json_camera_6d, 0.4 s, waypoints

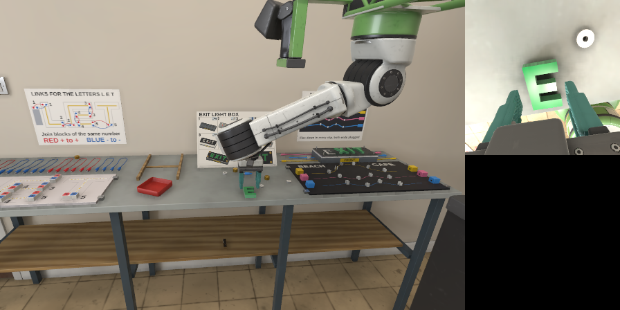R 71 125 1056, -2 94 35, 100 -1 9, 59. Base. Camera 537, 2 -93 -36
{"arm": {"position": [0.071, 0.125, 1.056], "rotation": [-0.090, -0.353, 0.931, 0.996, -0.014, 0.091], "gripper": 0.059}, "base": [0.000, 0.000, 0.000]}

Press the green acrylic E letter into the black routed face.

{"arm": {"position": [0.070, 0.145, 1.064], "rotation": [-0.085, -0.355, 0.931, 0.996, -0.012, 0.086], "gripper": 0.059}, "base": [0.000, 0.000, 0.000]}
